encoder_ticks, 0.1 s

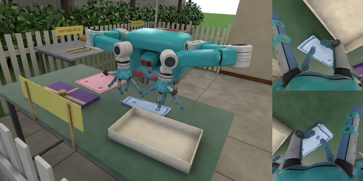R joints 101 18 -76 75 98 -86 -108, 458 53 876, -1 4 -100, -100 -10 0, 24, tips 0 -18 123, 92 0 112, 0 19 123, -96 0 108. L joints 88 70 -76 109 -80 83 63, 455 265 874, 0 -4 -100, 99 11 -1, 24, tips 0 19 123, 96 0 109, 0 -18 123, -96 0 108. Torso joints 323. Base. Camera 1110 544 1284, -76 -48 -44, -56 83 5
3201,2250,1185,2900,3160,1064,817,24,0,-18,123,92,0,112,0,19,123,-96,0,108,3053,2848,1180,3288,1137,2995,2768,24,0,19,123,96,0,109,0,-18,123,-96,0,108,323,0,0,2048

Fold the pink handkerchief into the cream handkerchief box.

3201,2250,1185,2900,3160,1064,817,24,0,-19,123,96,0,108,0,19,123,-96,0,109,3054,2845,1180,3284,1137,2996,2767,24,0,20,123,96,0,108,0,-18,123,-96,0,108,323,0,3,2017
